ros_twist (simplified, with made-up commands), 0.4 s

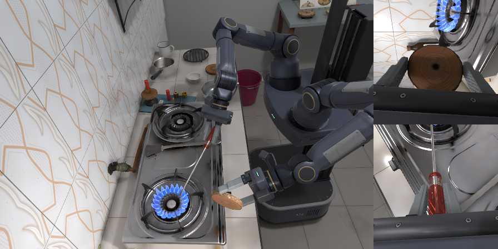R 504 271 195, 38 50 -78, 81 -59 1, 25. L 485 546 227, 94 6 -35, -35 1 -94, 92. Base. Camera 569 955 932, 1 -73 -69, -99 8 -11

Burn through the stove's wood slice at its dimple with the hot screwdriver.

right_twist: {linear: {x: 0.000, y: 0.000, z: 0.000}, angular: {x: 0.00, y: 0.00, z: 0.00}}
right_gripper: {position: 0.000}
left_twist: {linear: {x: 0.000, y: 0.000, z: 0.000}, angular: {x: 0.00, y: 0.00, z: 0.00}}
left_gripper: {position: 0.082}
cmd_vel: {linear: {x: 0.000, y: 0.000}, angular: {z: 0.000}}
